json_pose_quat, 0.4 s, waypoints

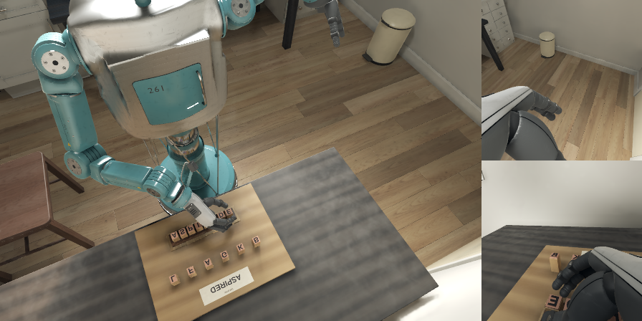R 487 22 864, 0 71 -71, 100 -3 -4, 30, tips 15 24 124, 24 70 125, 7 70 126. L 276 447 1194, 64 17 -75, 64 -66 40, 96, tips 15 12 123, 21 -106 124, 4 -106 125. Base. Camera 780 -60 1675, -47 21 -86, 41 91 0
{"right": {"position": [0.487, 0.022, 0.864], "rotation": [0.278, -0.669, -0.637, -0.263], "gripper": 0.030, "thumb": [0.015, 0.024, 0.124], "index": [0.024, 0.070, 0.125], "middle": [0.007, 0.070, 0.126]}, "left": {"position": [0.276, 0.447, 1.194], "rotation": [0.067, 0.841, 0.408, 0.349], "gripper": 0.096, "thumb": [0.015, 0.012, 0.123], "index": [0.021, -0.106, 0.124], "middle": [0.004, -0.106, 0.125]}, "base": [0.000, 0.000, 0.000]}

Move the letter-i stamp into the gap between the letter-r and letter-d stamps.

{"right": {"position": [0.487, -0.024, 0.886], "rotation": [0.273, -0.669, -0.642, -0.256], "gripper": 0.032, "thumb": [0.015, 0.023, 0.124], "index": [0.024, 0.071, 0.125]}}
